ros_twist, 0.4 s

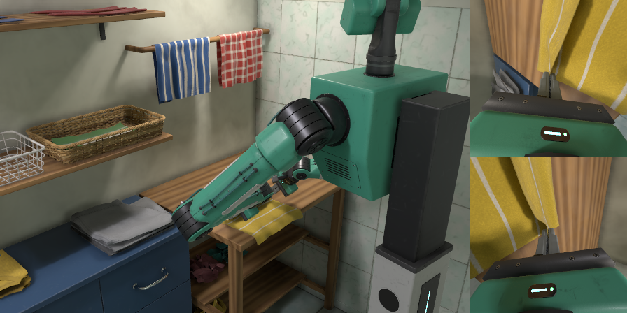R 592 -113 40, 67 13 -74, 72 12 68, 2. L 540 130 40, 67 11 -74, -72 -13 -68, 2. Base. Camera -667 1014 894, 74 -55 -38, -60 -80 0

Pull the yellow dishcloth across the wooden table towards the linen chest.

right_twist: {linear: {x: -0.041, y: -0.007, z: -0.023}, angular: {x: 0.00, y: -0.07, z: 0.00}}
right_gripper: {position: 0.000}
left_twist: {linear: {x: -0.046, y: -0.008, z: -0.024}, angular: {x: 0.01, y: -0.05, z: 0.00}}
left_gripper: {position: 0.001}
cmd_vel: {linear: {x: 0.000, y: 0.000}, angular: {z: 0.000}}
